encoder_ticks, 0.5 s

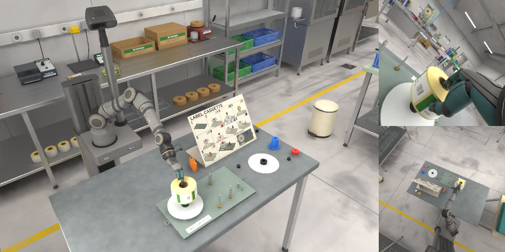R joints -56 54 -53 85 13 8 35, 666 142 141, 35 -6 -93, 91 -19 36, 21, tips 12 15 104, 12 60 105, 5 38 53. Torso joints 579. Base. Camera 1472 -340 1062, -69 47 -55, 58 81 -4
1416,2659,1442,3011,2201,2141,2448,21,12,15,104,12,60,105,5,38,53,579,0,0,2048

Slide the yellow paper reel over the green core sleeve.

1445,2661,1470,2987,2199,2158,2438,6,16,52,89,19,25,89,5,38,52,579,0,0,2048
